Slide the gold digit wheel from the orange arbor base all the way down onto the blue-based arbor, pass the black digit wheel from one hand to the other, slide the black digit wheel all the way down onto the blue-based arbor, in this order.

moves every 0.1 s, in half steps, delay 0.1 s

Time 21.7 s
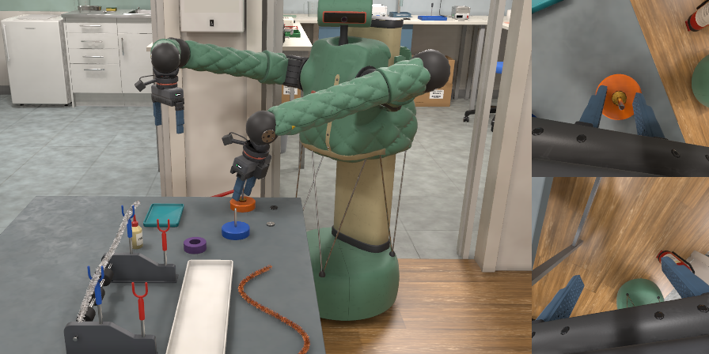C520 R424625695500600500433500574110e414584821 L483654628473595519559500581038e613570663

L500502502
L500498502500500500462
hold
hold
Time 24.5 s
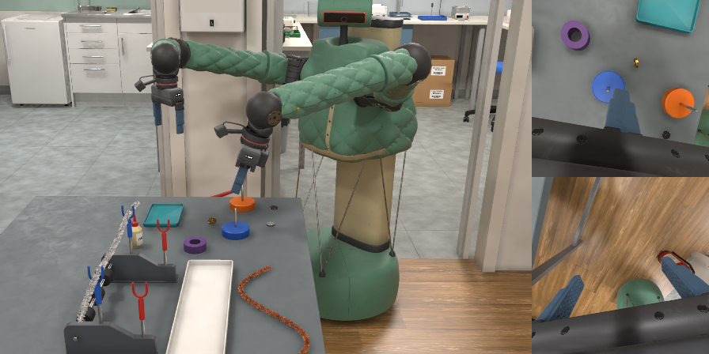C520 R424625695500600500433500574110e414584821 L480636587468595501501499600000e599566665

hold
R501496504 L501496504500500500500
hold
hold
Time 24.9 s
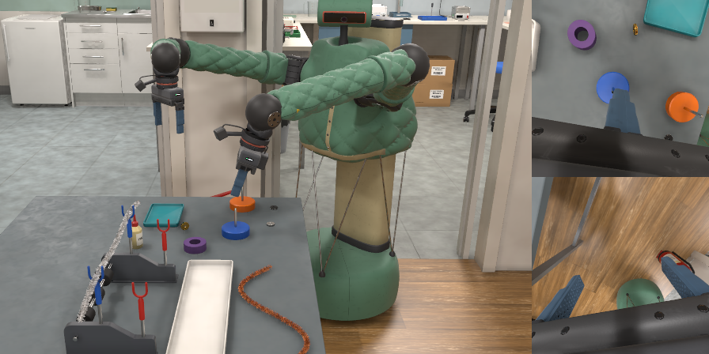C520 R424625695500600500433500574110e414584821 L480636587468595500500500600000e598566665

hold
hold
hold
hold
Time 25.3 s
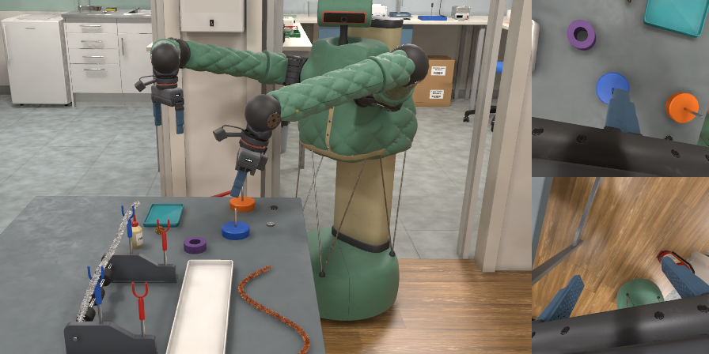C520 R424625695500600500433500574110e414584821 L480636587468595500500500600000e599566665

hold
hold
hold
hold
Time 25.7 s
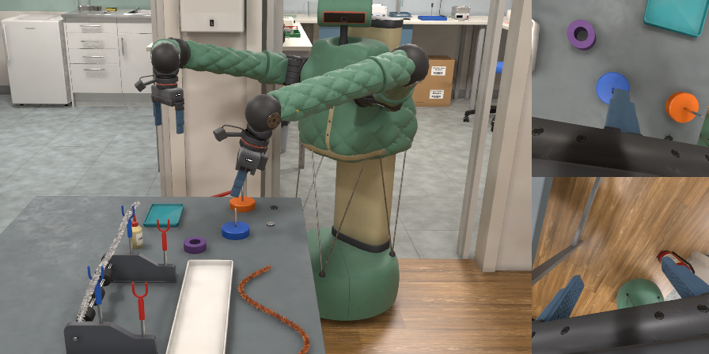C520 R424625695500600500433500574110e414584821 L480636587468595500500500600000e599566665

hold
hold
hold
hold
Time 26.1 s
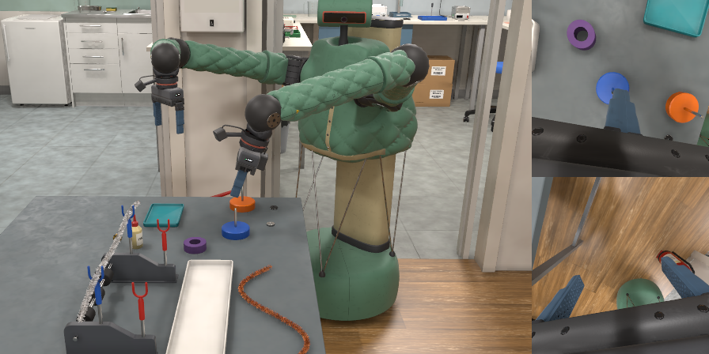C520 R424625695500600500433500574110e414584821 L480636587468595500500500600000e599566665

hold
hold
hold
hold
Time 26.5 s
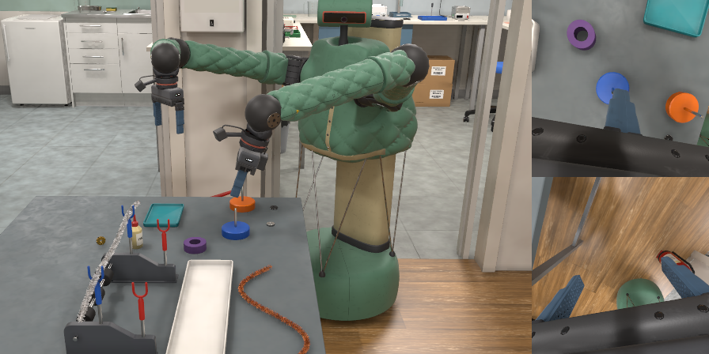C520 R424625695500600500433500574110e414584821 L480636587468595500500500600000e599566665

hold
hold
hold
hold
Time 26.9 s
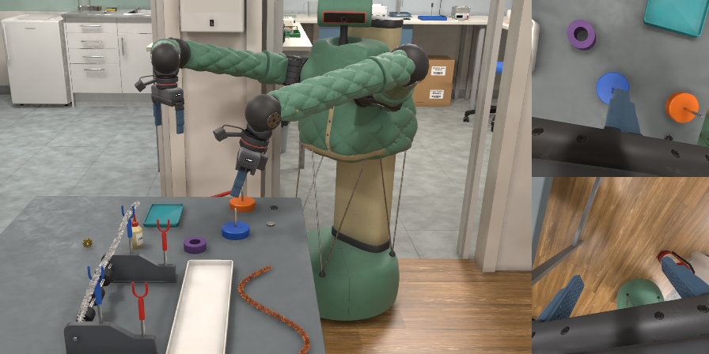C520 R424625695500600500433500574110e414584821 L480636587468595500500500600000e599566665

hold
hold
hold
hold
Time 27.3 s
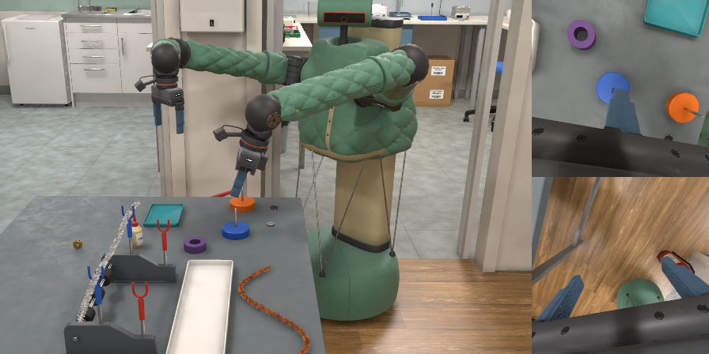C520 R424625695500600500433500574110e414584821 L480636587468595500500500600000e599566665

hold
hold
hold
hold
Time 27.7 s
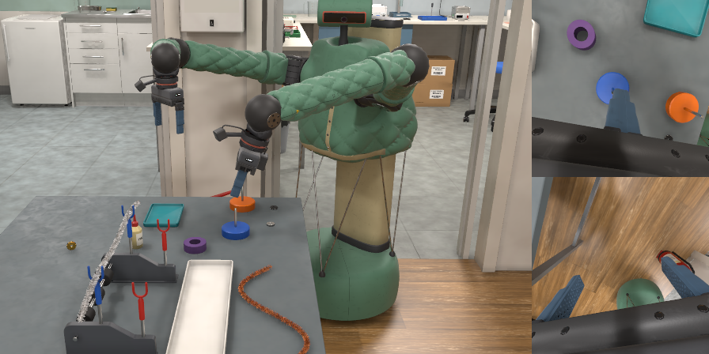C520 R424625695500600500433500574110e414584821 L480636587468595500500500600000e599566665

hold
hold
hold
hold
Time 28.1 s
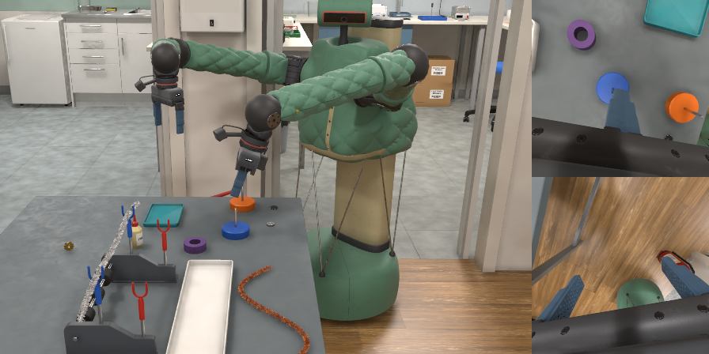C520 R424625695500600500433500574110e414584821 L480636587468595500500500600000e599566665

L493488505499498504540
L485480505498496510540
L472470506499492516540
L466464507498490520540
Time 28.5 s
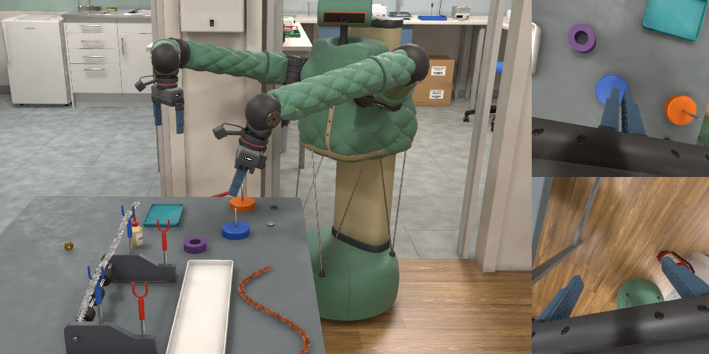C520 R424625695500600500433500574110e414584821 L478634587464593499498500600028e600566665

L464464507498490520522
L468466508498490518500
L476474505499492514500
L485482505500496510500
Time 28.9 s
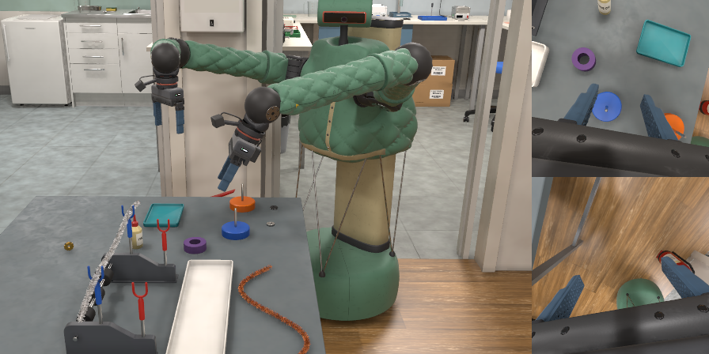C520 R424625695500600500433500574110e414584821 L471627588452588495491500600061e601565665

L491490504501498506500
hold
hold
hold
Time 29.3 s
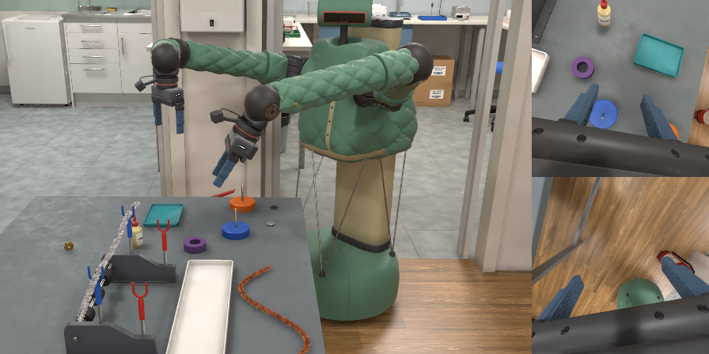C520 R424625695500600500433500574110e414584821 L469626588449586495489500599061e601566665

hold
hold
L501494504
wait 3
R494496519498494502500 L518496512498498502540
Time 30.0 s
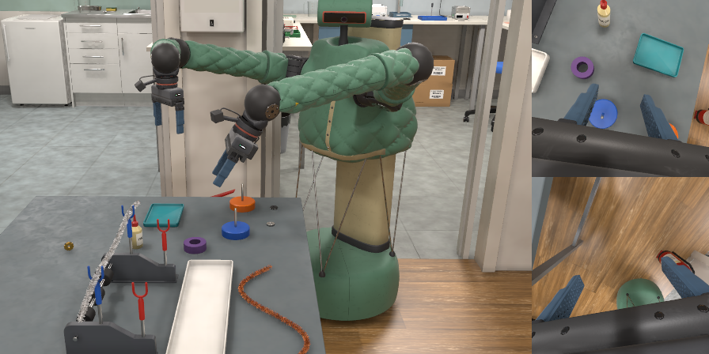C520 R424625695500600500433500574110e414584821 L469626588449586495489500599061e602565665

R488494538495490503500 L536496522498494502540
R482490558493486505500 L563494533497490504540
R480488565491482504500 L579494543497486505539
R478488569491480504500e472510564 L593496546499484506500
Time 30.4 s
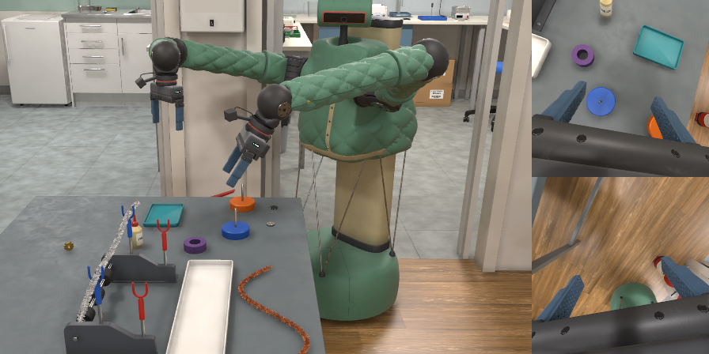C520 R421624705497600495426501567110e408585833 L481626594447584489482501598110e618561666

R478490569491478506500e474510564 L596498549499484506500
R478490567492480507500e478510565 L594500548499484506500
R478492569493480505500e478514565 L596502549499484506500e594494521
R475490570491480504500e480516567 L598502551497484505500
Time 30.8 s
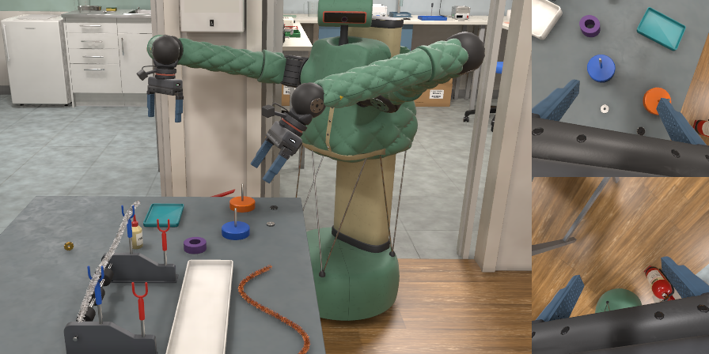C520 R416622719494599489416501555110e403585850 L501627604445581482470502596110e643558672

R478490569491480504500e482518566 L593500554497484505500
R478492569493480505500e486516569 L595504556499484504500
R502496502500500500500 L488492500500502500500
R494498507 L450492477
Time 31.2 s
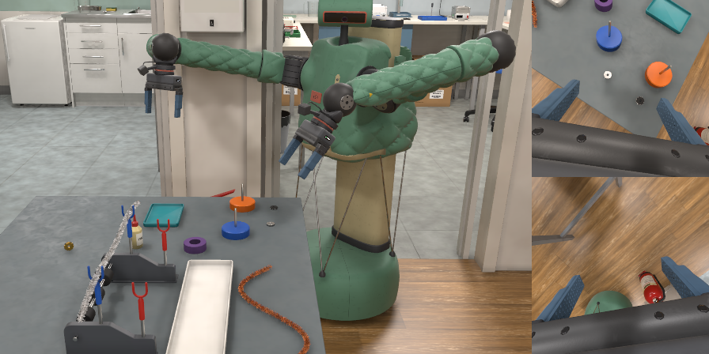C520 R415621725493599485413501550110e401586858 L514627611443579476463502593110e658558676

R487502503 L460498488
hold
R498498500 L505490503
hold
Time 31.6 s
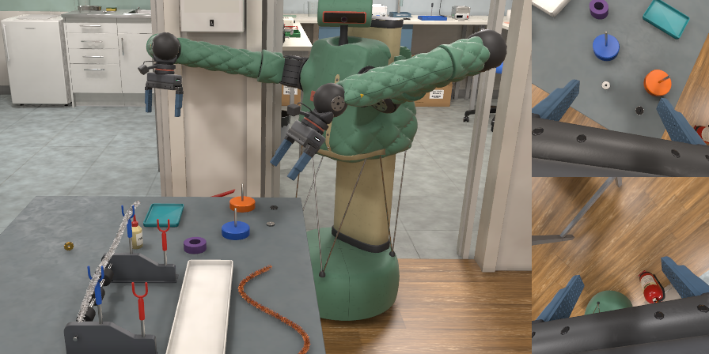C520 R414621725493599485413502550110e401586858 L509627609444579477465502594110e654558675

L513496505499502504500
L533498507500502508500
L562498509501504515500
R499496504 L582498511502506521500
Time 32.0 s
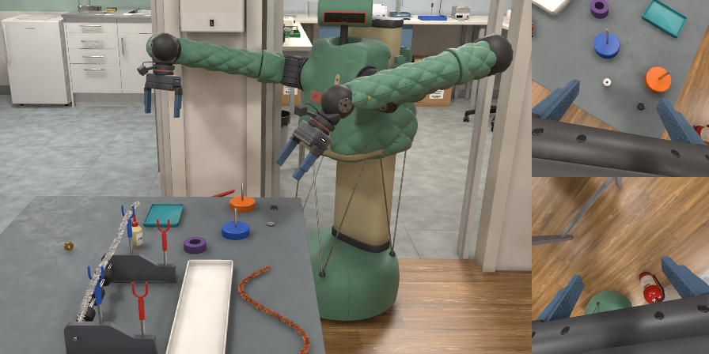C520 R414622725493599485413502550110e401586858 L516627610439576479467500594110e664565676

L592500511501506523500
L591498513501506523500
L587498514501506523500
L583498513501504523500
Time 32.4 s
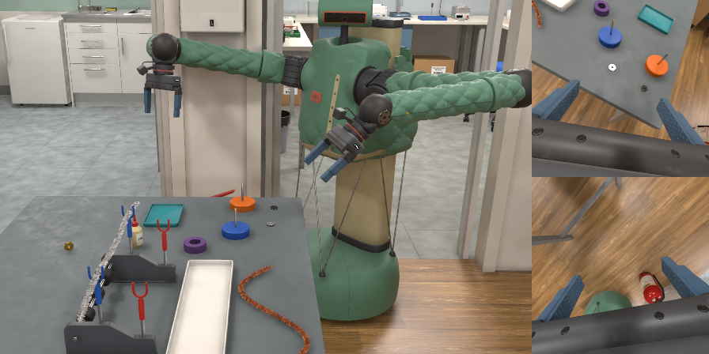C520 R414622725493599485413502550110e401586858 L535628611426565482472494596110e688593681

R499498504 L579498512502504521500
L581498513504506521500e550640535
L583500515501508523500e546626544
L583498513501506523500e537608547
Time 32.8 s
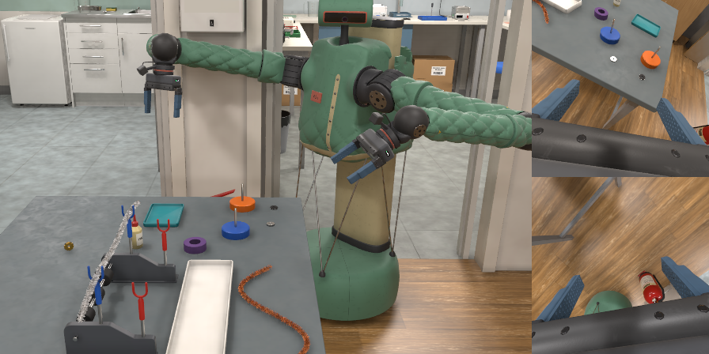C520 R414622725493599485413502550110e401586858 L552628613416552486477488597110e701627690

L579498512502504519500e528596545
L563496511501504516500e513576533
L545496509500504512500
L523494507501502506500
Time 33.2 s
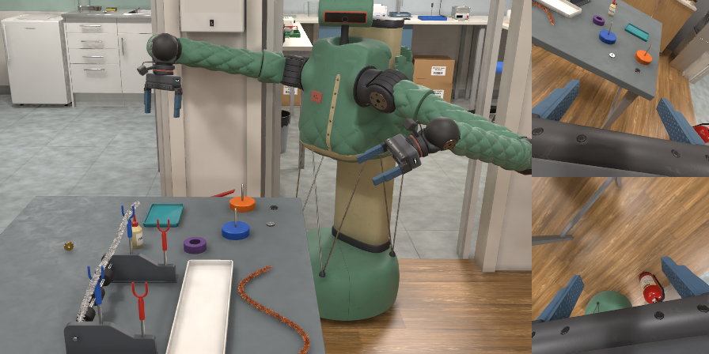C520 R414622725493599485413502550110e401586858 L566629615410542489481485597110e706646699

hold
L501496504
hold
hold
Le491502492
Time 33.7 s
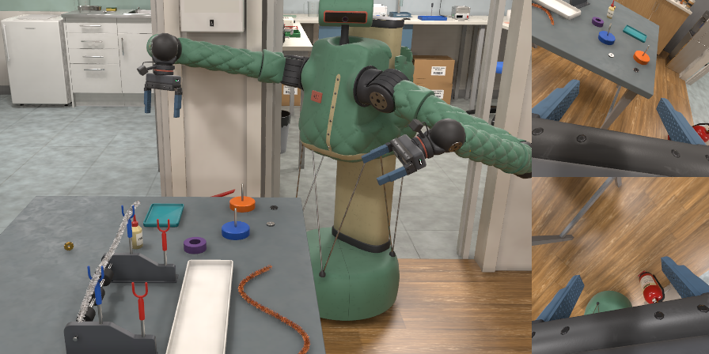C520 R414622725493599485413502550110e401586858 L567629615410541489481484597110e707647700

L501496504e484518490
Le479530492
Le477534491
Le475534491
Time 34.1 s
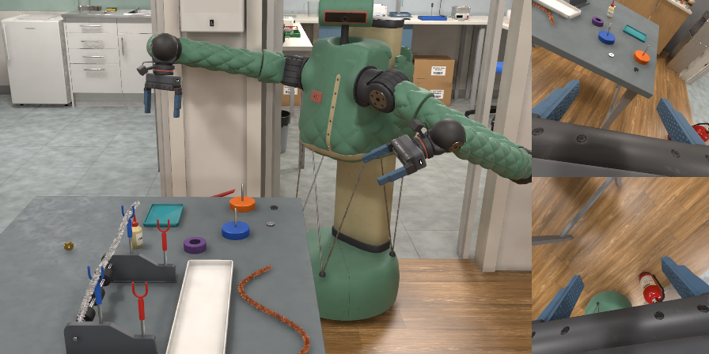C520 R414622725493599485413501550110e401586858 L567629615410541489481484597110e704654700

Le471538490
Le467542491
Le465544491
L499494504e463544490
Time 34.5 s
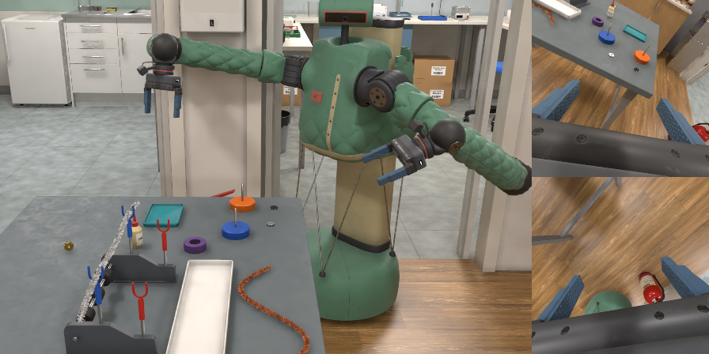C520 R414622725493599485413501550110e401586858 L567629615410541489481484597110e698664699

Le461546492
Le458548493
Le455548493
Le451548492
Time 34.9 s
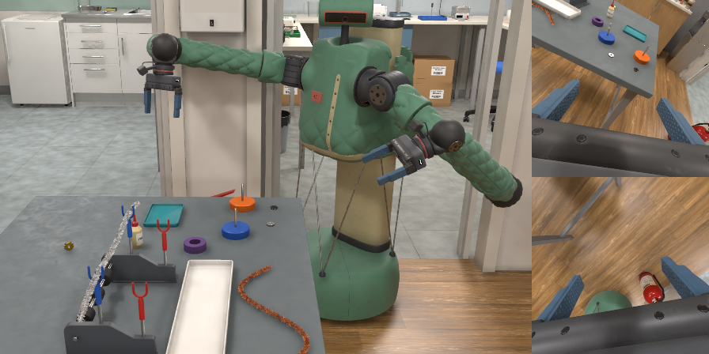C520 R414622725493599485413501550110e401587858 L567629615409541489481484597110e689674698

Le446548493
Le444548493
Le442546492
Le448538493
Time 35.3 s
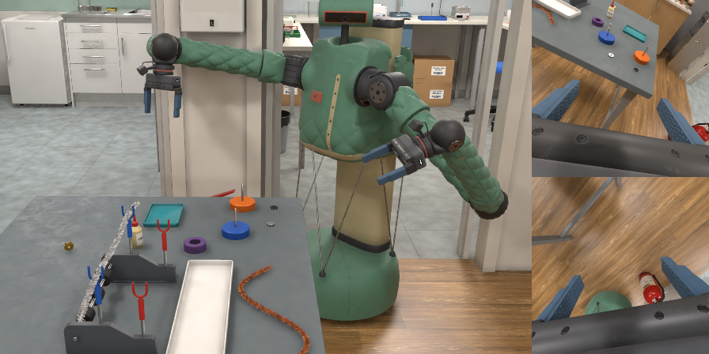C520 R414622725493599485413501550110e401586858 L567629615410541489481484597110e679685697

L499496504
hold
hold
L483490503500498500500
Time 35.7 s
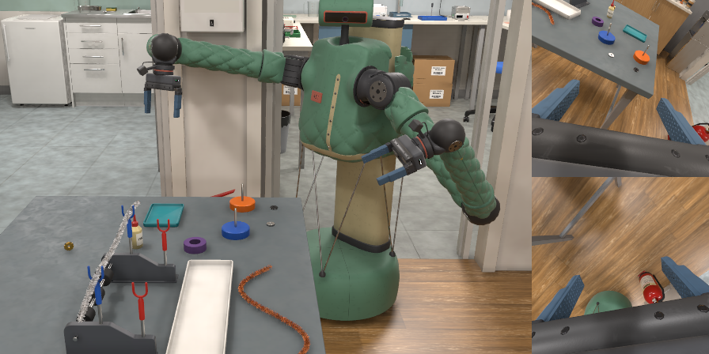C520 R414622725493599485413501550110e401586858 L567629615410541489481484597110e676687697

L462484504498496498500
L436476505497492493500
L417472505496488491500
L405466505496486491500
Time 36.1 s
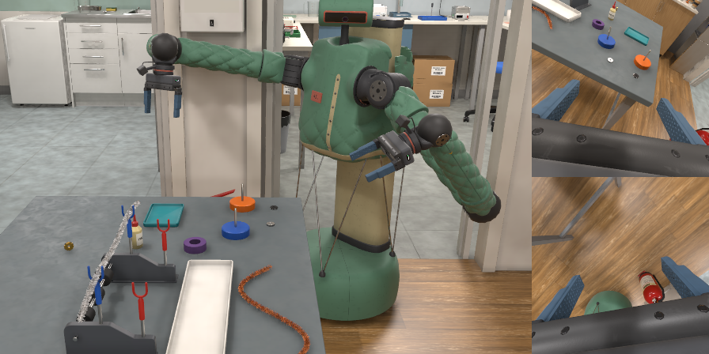C520 R414622725493599485413501550110e401586858 L555625615412545484476486596110e674680691

L399466506496484491500
L403468506496486491500
L407468505496486491500e458438446
L413468506498486491500e445450450
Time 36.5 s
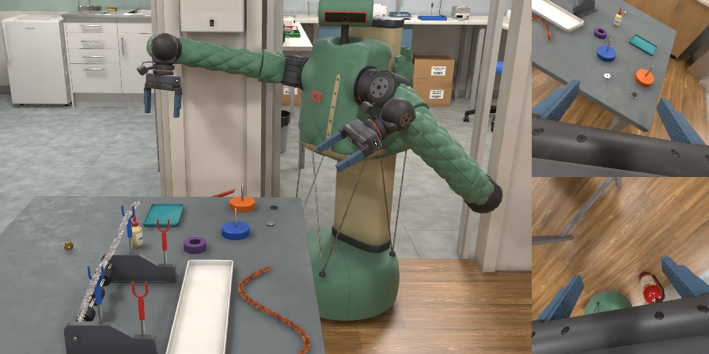C520 R414622725493599485413502550110e401586858 L535620615418550474465491593110e668666680

L411470506498486491500e410482453
L409472506497486493500e386508460
L398474508498484491500
L398478508498480491500
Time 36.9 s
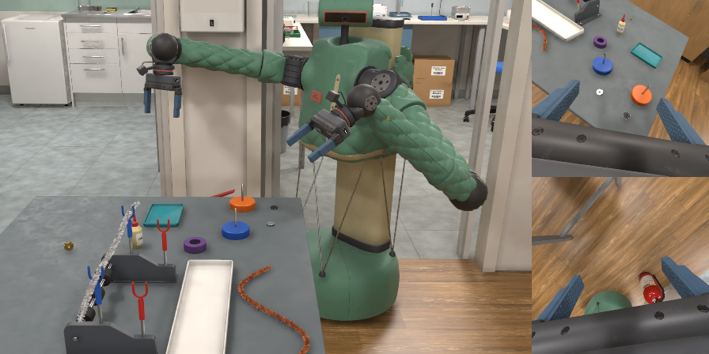C520 R414622725493599485413502550110e401586858 L515615616424555465455494589110e648663671

L396484507497476493500
L392492506499472494500
L394500507499468494500
L398508508499466494500
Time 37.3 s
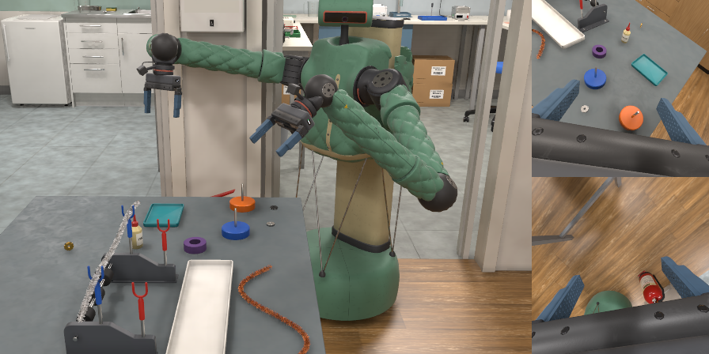C520 R414622725493599485413502550110e401586858 L493614616436559451438498578110e622661665

L402516508501466496500
L402522508501464496500
L411526508500462498500
L414528509502462498500
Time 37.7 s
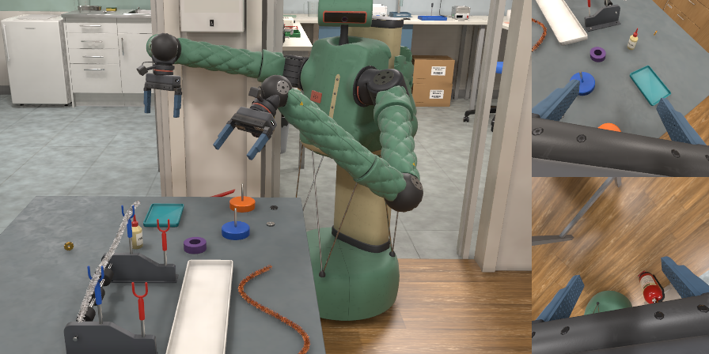C520 R414622725493599485413502550110e401586858 L473619617452561437420499559110e598661666

L418532510502462498500
L418532510500462498500
L418534512500462498500
L418532512502462500500
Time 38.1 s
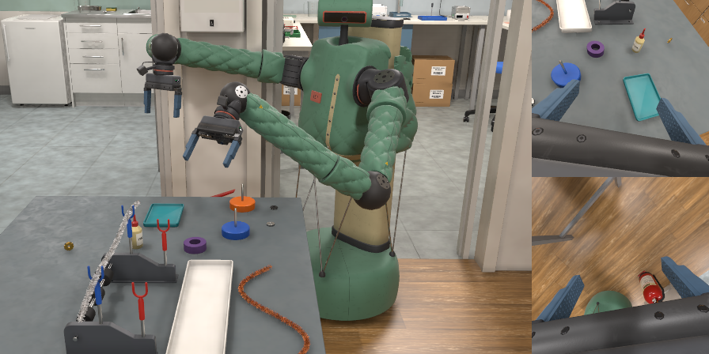C520 R414622725493599485413502550110e401586858 L455627618472562427406499535110e574661671

L418532510502464500500
L420532512502464498500
L428528512502466498500
L443522511500472498500
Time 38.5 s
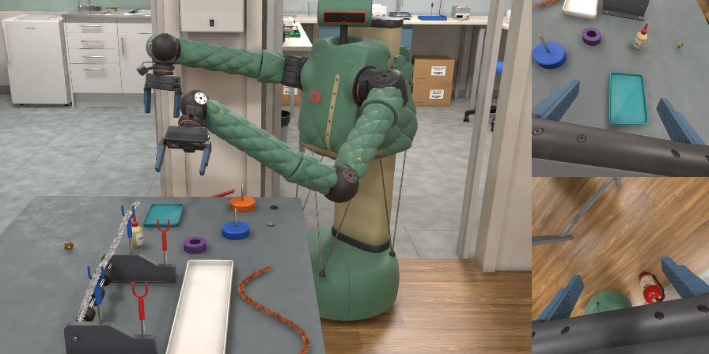C520 R414622725493599485413502550110e401586858 L439634619492564424400499510110e553658679

L458514508500480498500
L476508507500488500500
R501496504 L489500504
Le491494502
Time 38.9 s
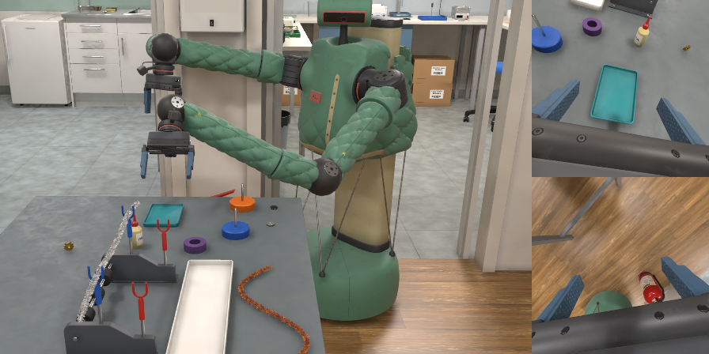C520 R414622725493599485413501550110e401586858 L433637620500564423400500499110e544656683

hold
hold
hold
R499496504 L501512504
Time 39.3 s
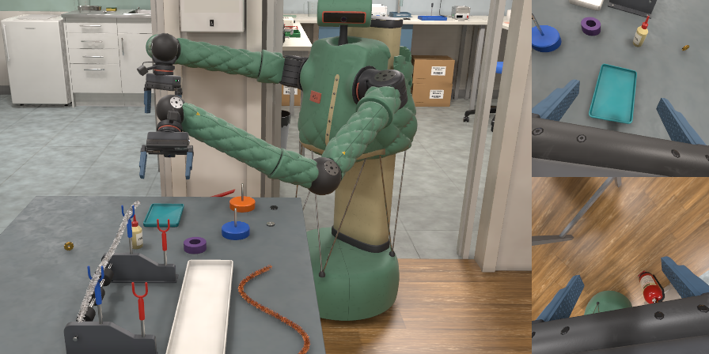C520 R414622725493599485413501550110e401586858 L432637620500564423400500500110e545655682

L502530502
L500548500
R499496504 L500554500
L502556500500500498500
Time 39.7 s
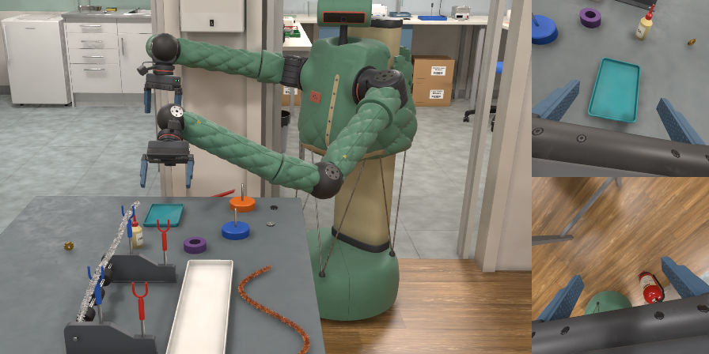C520 R414622725493599485413501550110e401586858 L433646619500564423400500500110e546660683

L502548500
L502536502
L499524504
L499518504e497506505
